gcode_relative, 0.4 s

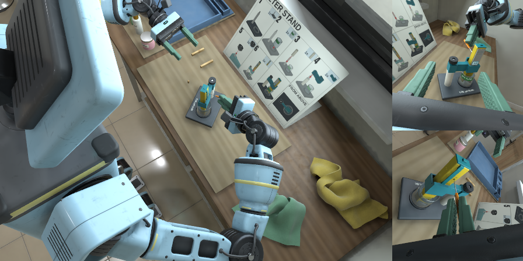R 486 -105 165, 10 89 -45, 53 33 78, 6. L 496 106 202, 13 -96 -27, -99 -13 0, 70. Base. Camera 148 -382 965, 23 28 -93, 79 -61 1

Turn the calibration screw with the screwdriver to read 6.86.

T1 G91 G1 X-1.7 Y2.2 Z0.0 A0.0 B0.0 C0.0 S0.2
